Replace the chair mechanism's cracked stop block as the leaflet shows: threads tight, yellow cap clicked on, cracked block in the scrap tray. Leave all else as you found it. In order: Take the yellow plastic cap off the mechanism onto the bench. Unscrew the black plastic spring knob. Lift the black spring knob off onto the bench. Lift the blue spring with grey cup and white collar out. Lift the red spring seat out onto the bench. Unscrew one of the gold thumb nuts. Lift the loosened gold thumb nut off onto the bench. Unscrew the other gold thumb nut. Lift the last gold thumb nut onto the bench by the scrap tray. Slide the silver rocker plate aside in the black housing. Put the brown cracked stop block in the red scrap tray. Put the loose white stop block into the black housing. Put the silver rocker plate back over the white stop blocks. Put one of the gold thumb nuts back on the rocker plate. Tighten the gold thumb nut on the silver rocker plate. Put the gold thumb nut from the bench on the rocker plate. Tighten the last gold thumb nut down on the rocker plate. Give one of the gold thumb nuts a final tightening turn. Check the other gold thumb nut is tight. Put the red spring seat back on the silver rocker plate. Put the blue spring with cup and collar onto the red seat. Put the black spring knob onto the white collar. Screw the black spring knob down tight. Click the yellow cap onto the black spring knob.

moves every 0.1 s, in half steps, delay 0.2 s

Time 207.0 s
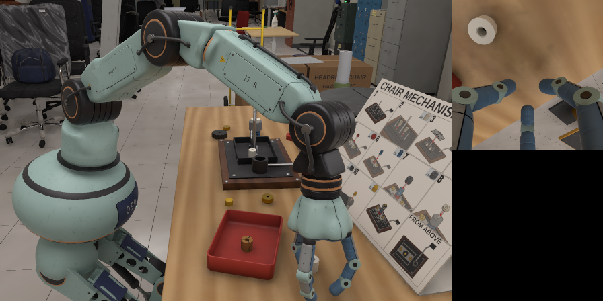C523 R534607365501597478541479411034t500475646i521512647m478512647e475523438

hold
hold
hold
R503496523499508501500
R506492548499516501500
R511486572500524500500
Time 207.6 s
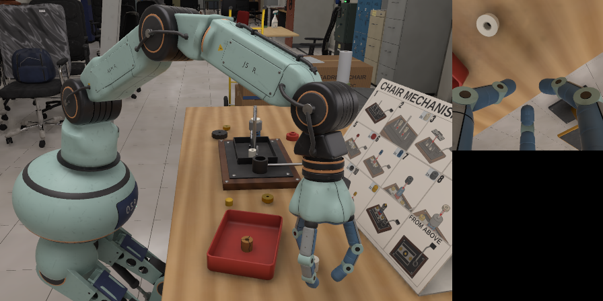C523 R534601365501597478541479411034t500475646i521512647m478512647e474521439

R510488582500532500500
R508496572500528500500
R505504555501520501500
R502512530501510501500
R502516510
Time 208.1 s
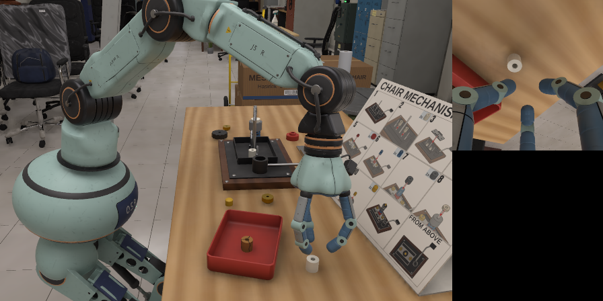C523 R536599380497597477522478405034t500475646i521512647m478512647e475512449

hold
R501504499
hold
hold
R500524500
